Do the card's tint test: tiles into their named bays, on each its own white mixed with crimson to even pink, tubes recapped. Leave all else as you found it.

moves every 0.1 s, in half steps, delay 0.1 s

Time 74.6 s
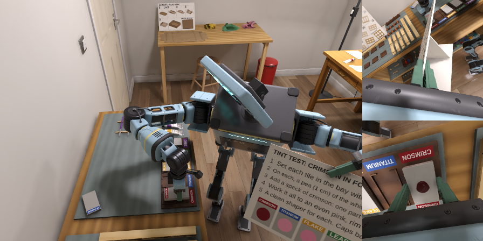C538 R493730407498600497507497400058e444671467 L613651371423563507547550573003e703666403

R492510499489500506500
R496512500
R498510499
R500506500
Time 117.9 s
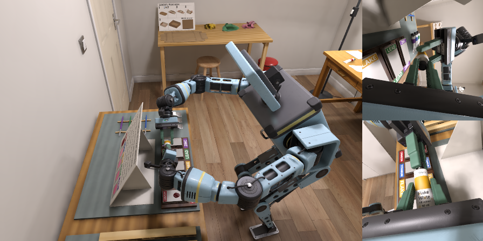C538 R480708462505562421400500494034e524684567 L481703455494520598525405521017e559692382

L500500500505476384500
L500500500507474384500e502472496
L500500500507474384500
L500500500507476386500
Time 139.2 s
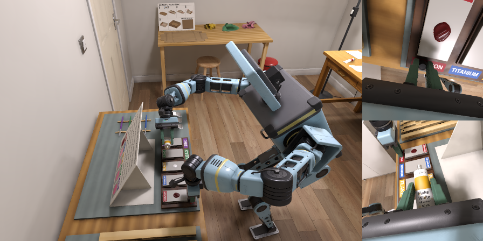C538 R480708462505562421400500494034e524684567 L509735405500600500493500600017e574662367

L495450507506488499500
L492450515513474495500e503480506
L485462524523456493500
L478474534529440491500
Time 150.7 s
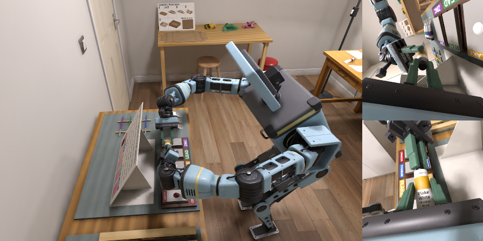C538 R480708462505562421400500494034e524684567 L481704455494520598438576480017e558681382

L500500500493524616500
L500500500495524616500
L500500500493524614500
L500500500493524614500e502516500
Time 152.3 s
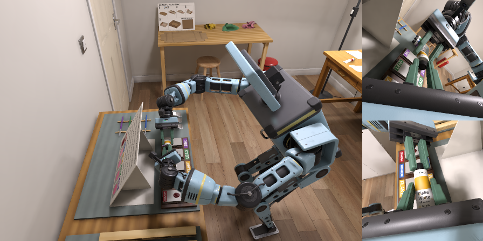C538 R480708462505562421400500494033e524684567 L481704455494520598594467513017e559702384

L500500500495524614500e501514506
L500498500495524616509
L500498500493524618500
L500500500493524616509
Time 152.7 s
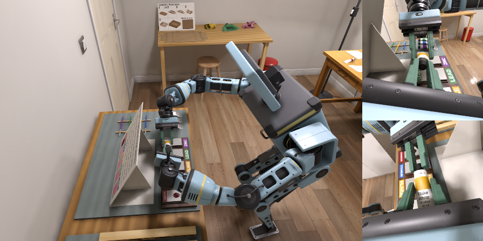C538 R480708462504562421400500494033e524684567 L481704455494520598586550495018e559706386

L498500500494520590500
L498500500497510544497
L500498500501502512509
hold
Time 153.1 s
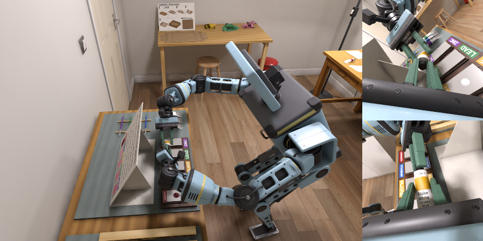C538 R480708462505562421400500494033e524684567 L481704455495521598549586485017e559707388

hold
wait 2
L500500500500500500508
L500500500499500506500
L500500500498508538500
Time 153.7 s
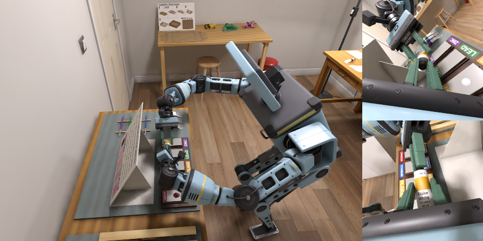C538 R480708462505562421400500494033e524684567 L481704455494520598548586485017e559707387

L500500500496514566500
L500500502498510550500
L498498502500504518500
hold
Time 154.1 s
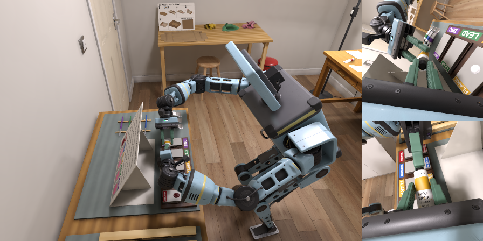C538 R480708462505562421400500494033e524684567 L481704455494520598516597481017e559709388

hold
L500500500500498500511
hold
hold
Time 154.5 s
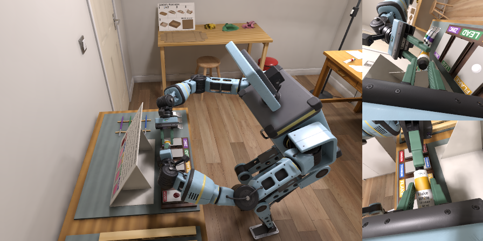C538 R480708462505562421400500494033e524684567 L481704455494521598516597481028e559709389

hold
L500500498
L502496484
R500500502500502500500 L502494468
R498504514502512500500 L503492460
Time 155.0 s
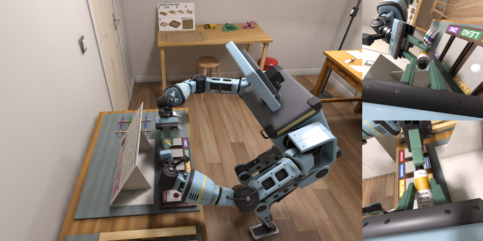C538 R480708462505562421400500494033e524684567 L481704454494520598516597481028e559709388

R496510532504526498500 L502492462
R496514554506544499500e521464567 L503494478
R496520566508556497500e530448576
R498522570506558497500e533436566
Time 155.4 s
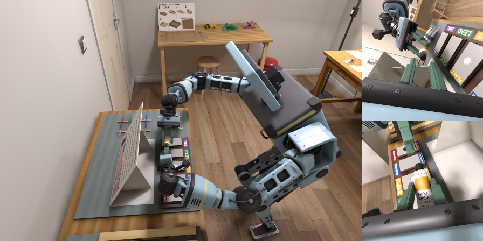C538 R479710469490564424401500513033e526680576 L481702447494520598516597481028e560707385

R498522566506554497500 L500500500
R496522566507554495500e524474541
R496520570507556495500e518510536 Le502500500
R496520574507560495500
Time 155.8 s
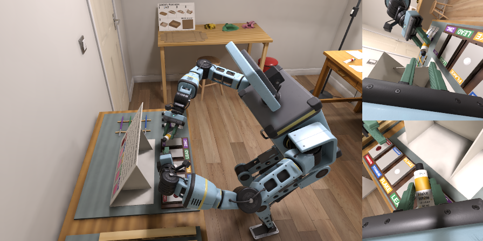C538 R479715484462568437415501553033e533670588 L481702447494520598516597481028e560707385

R495520576505562494500
R499522578505564494500 L500502500
R501524581505564493500
R501526579503562492500e504500504
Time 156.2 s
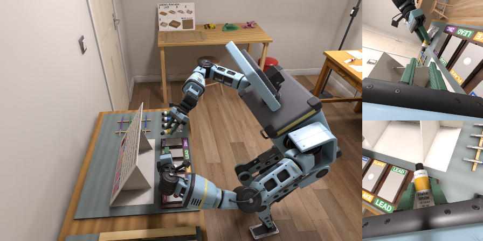C538 R479720501442572463447501585033e536673594 L481702447494520598516597481028e560707385

R501528577503560492500
R503532563503548492500
R504546539503530494500
R502550518502514498500
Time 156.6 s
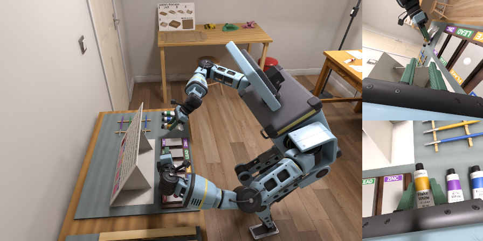C538 R479726517436576491486501599033e536674595 L481702447494520598516597481028e560707385

R500548504
R500536500
R502524500e497506494
R500512500
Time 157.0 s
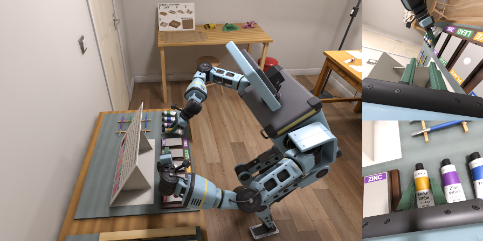C538 R479736519436577496493500600033e535679594 L481702447494520598516597481028e560707385

hold
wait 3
R500504498
L498502500
hold
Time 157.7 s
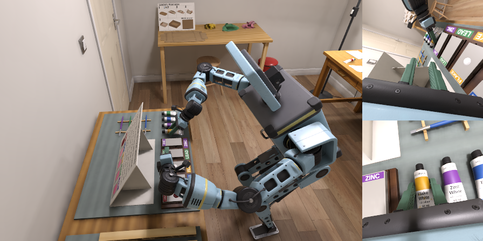C538 R479737519435576496493500600033e535679594 L481702447494520598516597481028e560707385

hold
hold
R500504498500500498513
hold
hold
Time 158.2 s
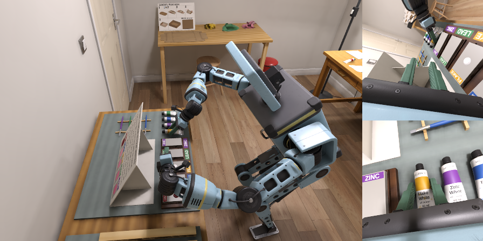C538 R479738519436577496493500600046e535679594 L481702447494520598516597481028e560707385

hold
R502488500
R504468500
R506452501
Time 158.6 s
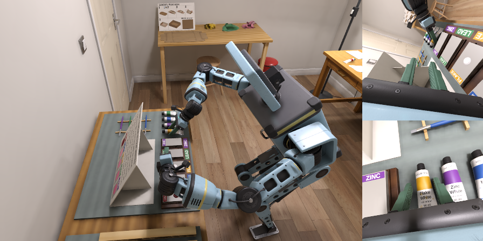C538 R480736519436577496493500600046e535679594 L481702447494520598516597481028e560707385

R506448501
R505456513
R502468532e523486531
R502480553500502500500e533490542 Le498494496
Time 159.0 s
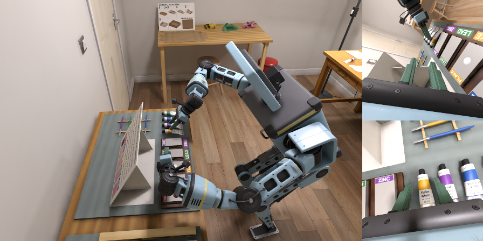C538 R481726521436577496493500600046e537675596 L481702447494520598516597481028e560707385

R503484565e542496553
R502492555e537502545
R501508530
R499514510
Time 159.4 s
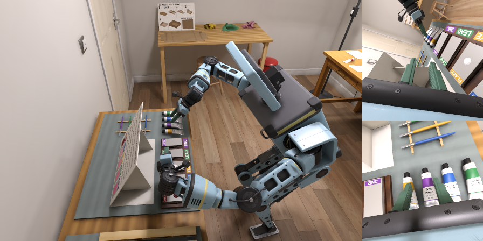C538 R481723533436577496494500600046e545674606 L481702447494520598516597481028e560707385

hold
hold
hold
R496512500
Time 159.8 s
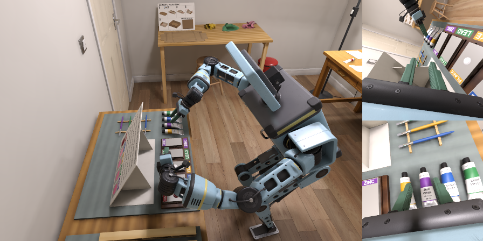C538 R481725533436577496494500600046e545675607 L481702447494520598516597481028e560707385

R494524501
R490538503
R487544505
R492542503500498500500
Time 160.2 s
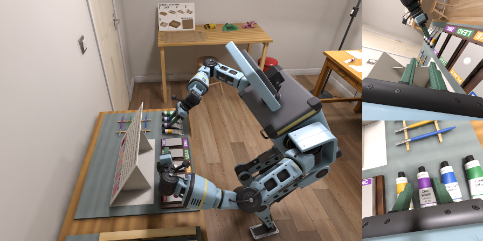C538 R480731533436577496494500600046e545677606 L481702447494520598516597481028e560707385

R496532502
R498522500
R498514500
Re498496498
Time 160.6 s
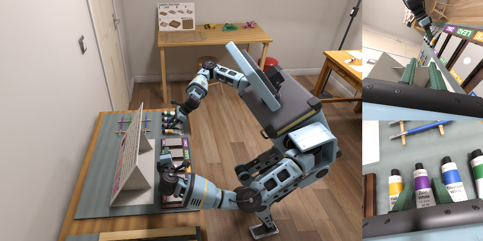C538 R478738534436577496493500600046e544680606 L481702447494520598516597481028e560707385

R500502500
hold
hold
R500500500500500500497
R500500500500500500496
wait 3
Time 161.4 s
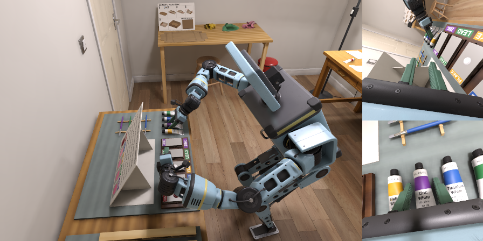C538 R478738534436577496493500600046e544680606 L481702447494520598516597481028e560707385

hold
R500500500500500500497
hold
R500500500500500500497
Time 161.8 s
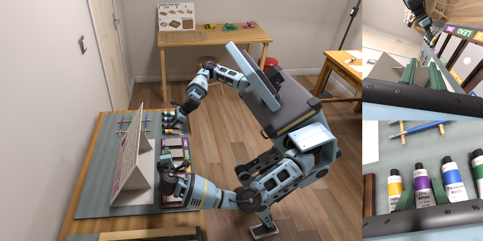C538 R478738534436577496493500600039e544680606 L481702447494520598516597481028e560707385

hold
R500500500500500500497
hold
R500500500500500500497
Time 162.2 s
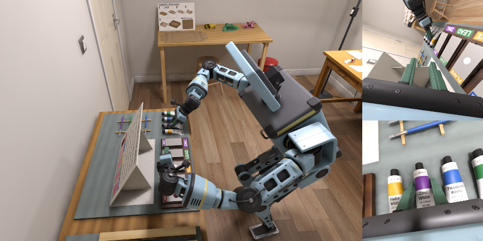C538 R478738534436577496493500600034e544680606 L481702447494520598516597481028e560707385

hold
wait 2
R500482500
R500462498
R499444490500494502500
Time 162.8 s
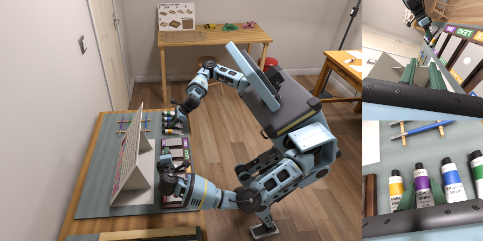C538 R478735534436577496493500600033e544680606 L481702447494520598516597481028e560707385

R501438478500486502500
R498446449498468504500e498476496
R497462419497452506500e489480487
R499472405497442508500e482490478
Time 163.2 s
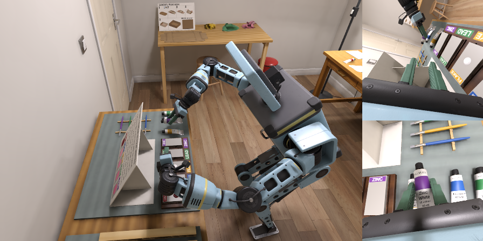C538 R478724526436575484476501597033e544675606 L481702447494520598516597481028e560707385

R499476399495438507500e480492478
R499476399495438507500
R501476401495438507500
R503476400493438507500
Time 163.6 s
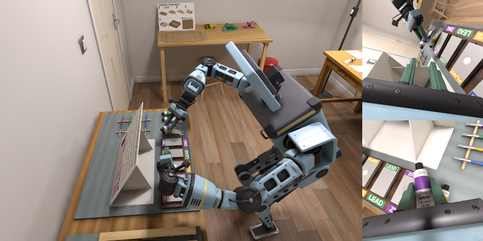C538 R478718504447571454435500576033e540673600 L481702447494520598516597481028e560707385

R505476402491438505500
R505476406492440503500
R504476408492440503500e463536439
R505476408492438503500e459548423 L500500502
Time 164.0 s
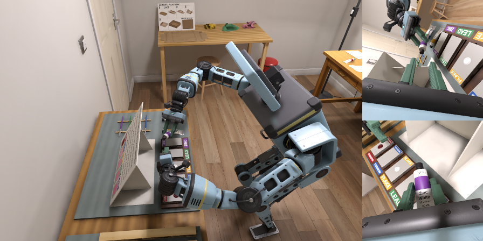C538 R479713483471567431408501539033e533674590 L481702447494520598516597481028e560707385

R506478410492440503500e462544413 L499502506
R507480424494450503500 L499504508
R506486446494462503500 L499502506
R503492472496480504500
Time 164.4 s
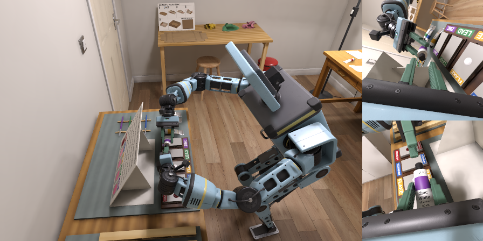C538 R480708465501563422400501500033e525683572 L481703448494520598516597481028e560707385

R501498492498494502500 L500500502
R500498500
hold
L500500502
L501500510
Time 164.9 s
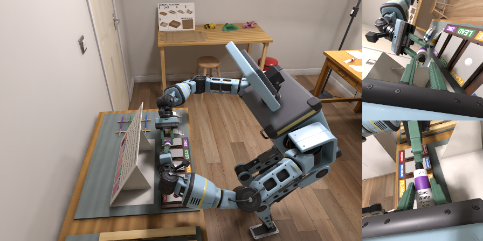C538 R480708462505561421400500494033e524684567 L481703448494520598516597481028e560707385

L500502520
L499504528
L499504530502498500500
L499504524
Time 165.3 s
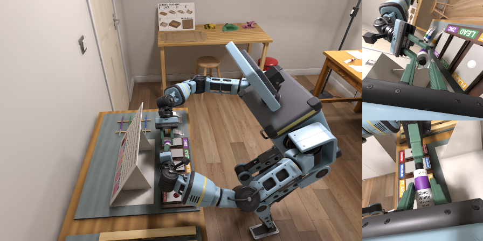C538 R480708462505561421400500494033e524684567 L481703452494520598516597481028e559708387

L498504514
L499502508
hold
hold
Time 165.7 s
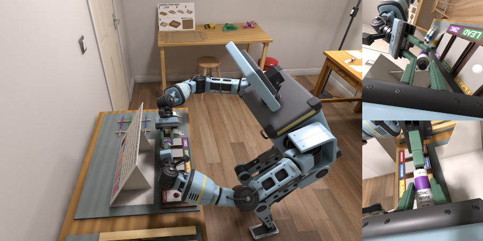C538 R480708462505561421400500494033e524684567 L481704456493520598516597482028e559709388

L500498498500500500497
hold
L500500500500500500497
hold
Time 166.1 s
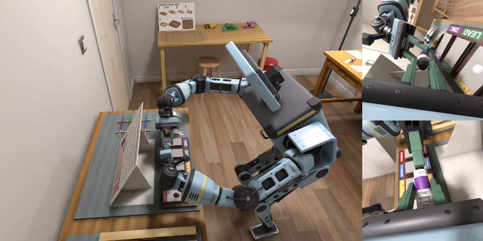C538 R480708462505561421400500494033e524684567 L481704456493520598516597482025e559709388

L500500500500500500497
hold
L500500500500500500497
L500500500
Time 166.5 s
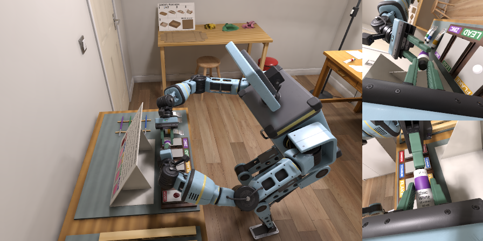C538 R480708462505561421400500494033e524684567 L481704456493520598516597482019e559709388

L500500500500500500497
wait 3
L500500500503490454497
L500500500507480406500
L500498500509478386500
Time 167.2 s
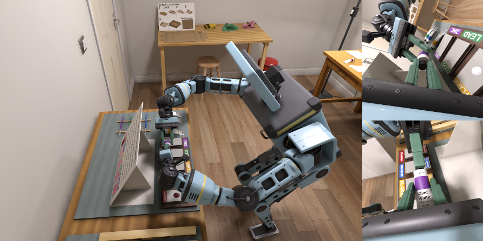C538 R480708462505561421400500494033e524684567 L481704456493520598539591485017e559708387

L500498500509478386497
L500500500509476386500
L500500500509476386500e502480486
L500498500509476386500
